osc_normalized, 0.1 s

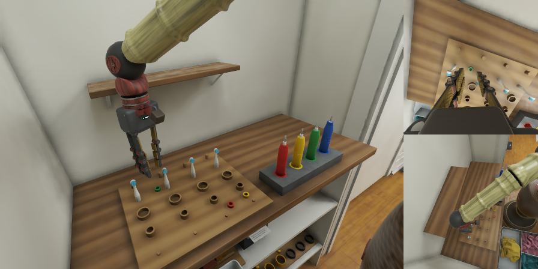R 671 348 106, -1 0 -100, 18 -98 0, 34. Base. Camera 220 510 432, 70 -54 -47, -64 -76 -7

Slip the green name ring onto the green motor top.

[0.001, 0.002, -0.114, 0.000, 0.000, 0.000, 0.49, 0.000, 0.000, 0.000]
